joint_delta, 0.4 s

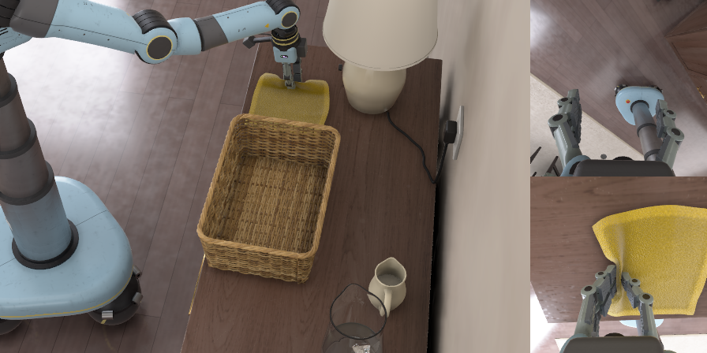R joints 49 11 38 3 -81 39, 628 -371 860, 9 -8 -99, -73 -69 -1, 6. L joints 27 0 89 0 -115 0, 502 241 923, 0 0 -100, 0 -100 0, 104. Torso joints 537. Camera -307 -1579 2373, 36 51 -78, 81 -58 -1

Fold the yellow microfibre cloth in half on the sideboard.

R396566712610416476501
